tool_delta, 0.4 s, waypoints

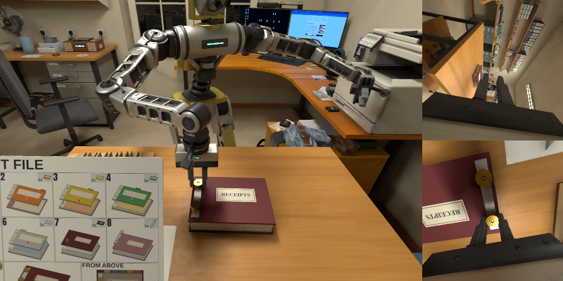R -35 461 483, 0 100 0, -100 0 -2, 24. L 574 339 793, -44 11 -89, -9 -99 -8, 19. Base. Camera 1327, 0 55 84, 100 -1 0

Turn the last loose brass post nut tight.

R501499500500500598476 L500500500 B500500500
